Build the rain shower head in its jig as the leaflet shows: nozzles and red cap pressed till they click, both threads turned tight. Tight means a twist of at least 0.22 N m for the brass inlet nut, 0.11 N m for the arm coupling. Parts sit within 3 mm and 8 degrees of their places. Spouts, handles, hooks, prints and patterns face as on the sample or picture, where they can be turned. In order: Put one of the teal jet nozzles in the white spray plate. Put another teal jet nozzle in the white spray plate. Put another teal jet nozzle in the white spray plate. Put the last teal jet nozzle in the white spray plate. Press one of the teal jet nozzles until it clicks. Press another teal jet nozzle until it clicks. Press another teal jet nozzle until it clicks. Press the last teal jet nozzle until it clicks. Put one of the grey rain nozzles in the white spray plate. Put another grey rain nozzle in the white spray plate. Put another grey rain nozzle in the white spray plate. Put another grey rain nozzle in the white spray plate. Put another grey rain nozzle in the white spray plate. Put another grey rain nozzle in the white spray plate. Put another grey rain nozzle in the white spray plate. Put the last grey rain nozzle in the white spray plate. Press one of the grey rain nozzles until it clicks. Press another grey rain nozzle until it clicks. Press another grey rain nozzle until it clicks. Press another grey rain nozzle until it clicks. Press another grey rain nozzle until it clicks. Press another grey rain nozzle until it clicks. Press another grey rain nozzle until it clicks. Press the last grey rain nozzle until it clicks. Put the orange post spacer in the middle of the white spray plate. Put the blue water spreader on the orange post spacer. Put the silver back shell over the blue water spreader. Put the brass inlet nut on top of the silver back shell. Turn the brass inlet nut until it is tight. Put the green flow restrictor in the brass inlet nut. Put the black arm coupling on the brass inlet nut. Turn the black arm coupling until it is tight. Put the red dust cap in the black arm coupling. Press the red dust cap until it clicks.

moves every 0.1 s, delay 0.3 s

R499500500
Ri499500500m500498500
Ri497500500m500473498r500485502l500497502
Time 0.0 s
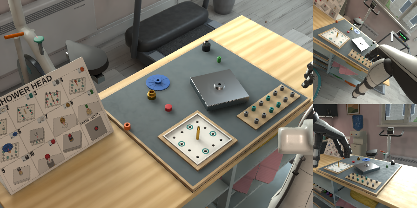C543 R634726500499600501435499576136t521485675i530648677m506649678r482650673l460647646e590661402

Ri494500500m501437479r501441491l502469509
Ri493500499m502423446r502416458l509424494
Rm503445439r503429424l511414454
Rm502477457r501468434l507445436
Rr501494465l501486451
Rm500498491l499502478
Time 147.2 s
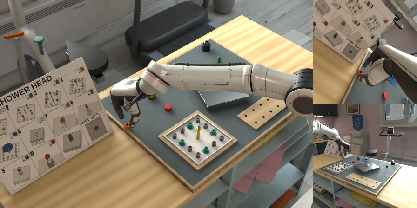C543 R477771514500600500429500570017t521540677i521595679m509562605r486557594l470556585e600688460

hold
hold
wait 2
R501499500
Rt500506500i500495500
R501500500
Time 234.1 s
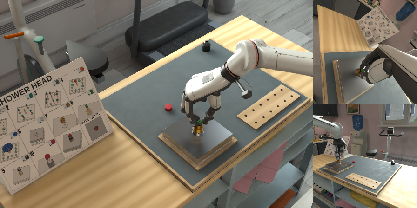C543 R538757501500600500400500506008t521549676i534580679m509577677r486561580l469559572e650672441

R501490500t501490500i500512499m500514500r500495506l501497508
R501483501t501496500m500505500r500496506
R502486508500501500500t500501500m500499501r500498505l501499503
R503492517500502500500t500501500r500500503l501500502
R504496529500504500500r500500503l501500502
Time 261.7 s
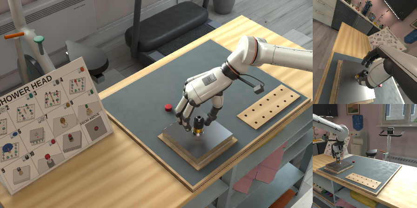C543 R535757497487599496405487471049t521530677i534600678m509601678r486557594l470555585e645672446

R514499520t500500499
R505500530t500499500
R494501520
R489500502t500499500
R493499488
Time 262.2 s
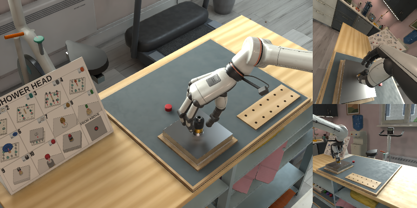C543 R538757499486599496405486471045t522534676i534600678m509601678r486557594l470555585e647672443

R500499481
R498499479
R496499482t501505500
R504499492
R514499503
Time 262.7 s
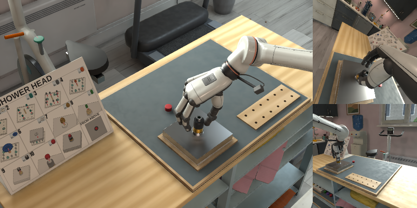C543 R535757497487599496405486471049t521530677i534600678m509601678r486557594l470555585e645672446

R513499519t499500500
R507500531
R502501523t500499500
R501500509t500499500
hold
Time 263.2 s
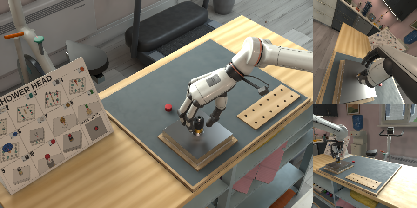C543 R538757499486599496405486471045t521534677i534600678m509601678r486557594l470555585e647672443

hold
R493500496
R487500492
R492499487
R500499482
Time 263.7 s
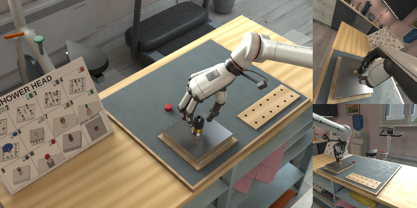C543 R538757503487599496405486471046t521533677i534600678m509601678r486557594l470555585e644672447

R499499480t501504499
R496499482t502505499
R504499491t501505499
R514499503t501504500
R514499520t500500501
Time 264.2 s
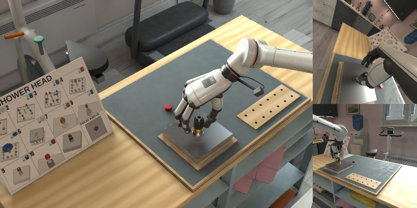C543 R534757495487599496405487471049t521530677i534600678m509601678r486557594l470555585e646672445

R505500530
R494501520
R489500502t500499500
R493499488
R500499482
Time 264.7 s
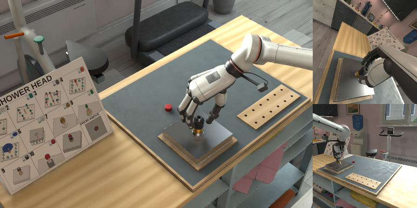C543 R537757502486599496405486471046t522533677i534600678m509601678r486557594l470555585e645672445

R498499479t502504499
R496499481t502505499
R504499491t502506499
R514499503
R513499520t500501500
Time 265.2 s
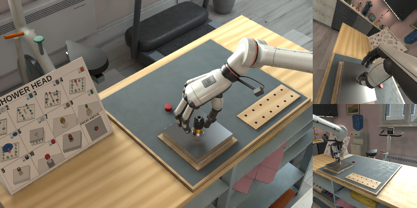C543 R534757495487599496405486471049t521530677i534600678m509601678r486557594l470555585e646672445

R505500530t499499500
R495501521t499498500
R489500502
R493499487
R500499481
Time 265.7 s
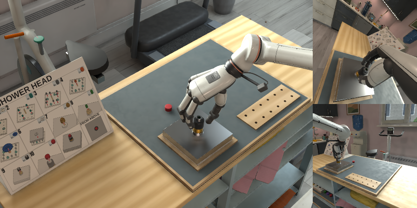C543 R537757502486599496405486471045t522534676i534600678m509601678r486557594l470555585e645672445

R499499479t503504500
R495499481t503505500
R503499491t502505500
R514499503
R514499520t499500500
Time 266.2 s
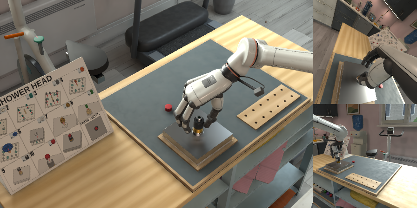C543 R534757495487599496405486471048t521531677i534600678m509601678r486557594l470555585e646672445

R507500531t499499500
R502501524
R501500509t500499500
hold
hold
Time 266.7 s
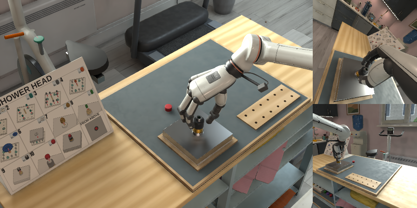C543 R538757502486599496405486471045t521534677i534600678m509601678r486557594l470555585e645672445

R500502497t500503500i500498500m500497500
R500504495t500509500i500492500m500491500
Rt500512500i500489500m500488500
Rt500511500i500488500m500488500
Rt500501499i500500499m500499499l501500499
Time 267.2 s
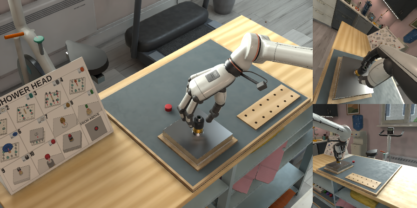C543 R538758502487599496405486471043t521535677i534599678m509599678r486557594l470555585e644672447

Rt501511496i499497498m500495496r500500497l501501497
R502500500t502521493i498492497m500491495r500500496l501500496
Rt503525492i498489497m500488495r500500496l501500496
Ri498489497r500500496l501501496
Rt503524493i498488497m499486495r500500496l501501496
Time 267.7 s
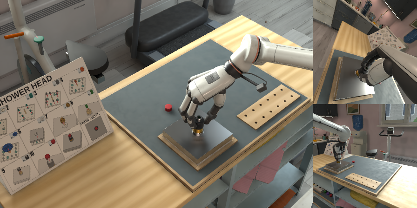C543 R538758502487599496405486471028t521543676i534592677m509592678r486557592l470556583e644672446

Rr500500496
Rr500501496l500500497
R501499500500504500500r500501496l500501497
R501499499500508500500
R501499499500508501500i498488496r499501496l500501497
